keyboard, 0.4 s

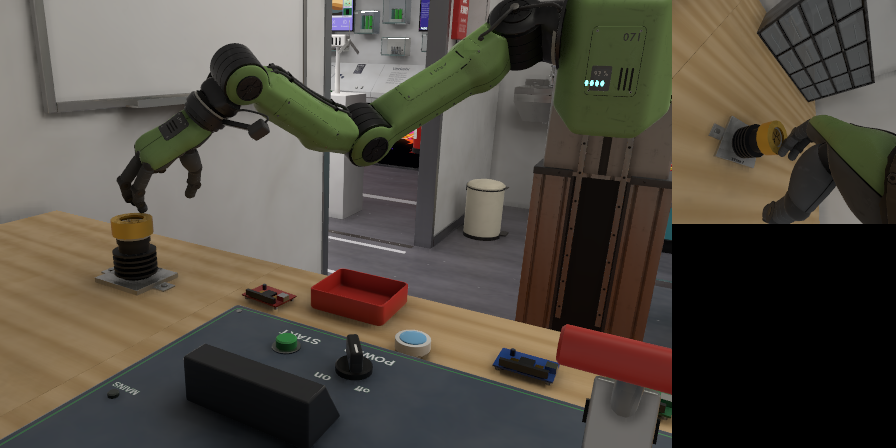R -259 216 823, -23 87 44, -82 7 -57, 64, tips 15 6 124, 25 83 126, 7 88 126, -10 41 66. Camera 1185, 1 30 96, 100 -2 0

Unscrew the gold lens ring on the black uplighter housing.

> a22 r3 s14 q4 z2 index -1 3 -1
